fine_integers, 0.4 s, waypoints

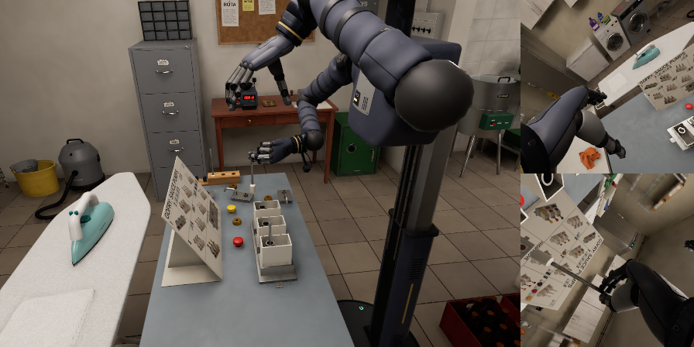R 432 -150 322, 91 -41 -9, 41 91 0, 3, tips 15 36 124, 24 54 126, 7 54 126, -9 40 59, -20 37 57. L 441 218 611, 0 0 -100, -100 0 0, 96, tips 15 12 123, 21 -106 124, 4 -106 125, -13 -107 122, -28 -104 102. Base. Camera 514 927 807, -9 -88 -46, -99 11 -2
43190,-14986,32223,3503,16296,-3189,291,1485,3647,12440,2360,5439,12551,663,5438,12554,-926,3988,5940,-1968,3710,5678,44116,21810,61071,22217,-22206,-22,9600,1507,1202,12308,2107,-10567,12423,400,-10621,12530,-1251,-10690,12154,-2811,-10438,10221,0,0,0

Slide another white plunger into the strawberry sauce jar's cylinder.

40430,-4675,30528,3715,16243,-3451,0,1604,5119,11944,2205,4710,12367,547,4691,12144,-942,4003,5877,-1899,3704,5710,44201,21840,61148,22214,-22208,-15,9600,1507,1202,12308,2107,-10567,12423,400,-10621,12530,-1251,-10690,12154,-2812,-10438,10221,29,-1,5
